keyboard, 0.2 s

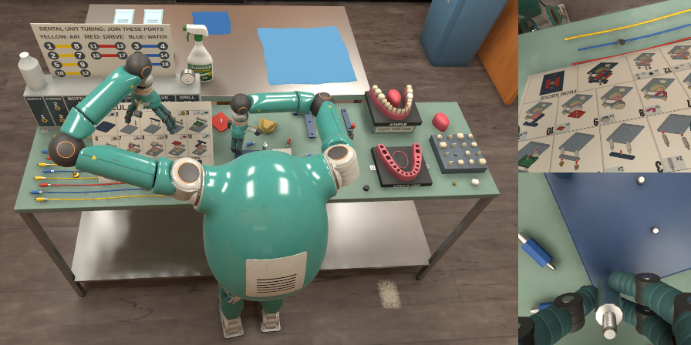R 2 1338 1100, 0 100 0, -26 0 -97, 7, tips 0 -12 145, 12 11 146, -12 12 146. L -285 1081 972, 0 100 -1, -98 0 18, 126, tips 0 75 145, 12 -74 147, -12 -74 147. Base. Camera 1387, 5 81 59, 100 -6 0

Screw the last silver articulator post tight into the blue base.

R> e23 x7
